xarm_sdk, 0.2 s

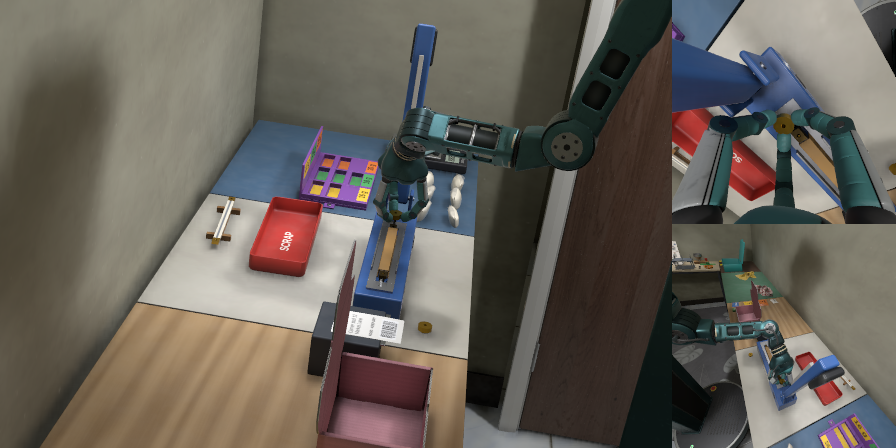R 479 -49 105, 7 -16 -98, -64 75 -17, 21, tips 0 -19 151, 16 9 152, -16 9 152. Base. Camera -256 1691 938, 40 -81 -42, -87 -49 11
arm.set_servo_cartesian([478.8, -49.1, 105.0, -170.2, -3.0, -139.8])
arm.set_gripper_position(121)
arm.move_thumb(0.0, -19.2, 151.3)
arm.move_index(16.1, 9.3, 151.8)
arm.move_middle(-16.1, 9.3, 151.6)
base.move(0.0, 0.0, 0.0)

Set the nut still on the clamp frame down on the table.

arm.set_servo_cartesian([476.7, -49.3, 114.4, -170.2, -3.0, -140.0])
arm.set_gripper_position(36)
arm.move_thumb(0.0, -15.1, 149.8)
arm.move_index(9.6, 5.3, 149.3)
arm.move_middle(-10.7, 5.8, 149.1)
base.move(0.1, 0.0, 0.0)
